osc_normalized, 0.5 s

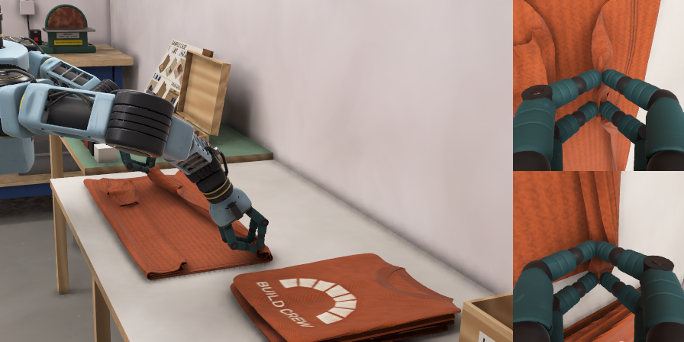R 536 -232 40, 54 0 -84, 84 0 54, 0, tips 19 -7 128, 19 3 126, -19 8 129, -19 -8 128. L 439 271 76, 49 0 -87, 87 0 49, 0, tips 19 10 129, 19 -5 127, -19 -7 128, -19 8 128. Base. Camera -11 -1505 599, 38 88 -28, 92 -39 3

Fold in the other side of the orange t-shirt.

[-0.061, 0.004, -0.051, 0.002, -0.149, -0.001, 1.00, 0.000, 0.000, 0.000, 0.000, 0.000, 0.000, 0.000, 0.000, 0.000, 0.000, 0.000, 0.000, -0.115, -0.002, -0.157, -0.001, -0.182, -0.003, 1.00, 0.000, 0.000, 0.000, 0.000, 0.000, 0.000, 0.000, 0.000, 0.000, 0.000, 0.000, 0.000, 0.000, 0.000, 0.000]
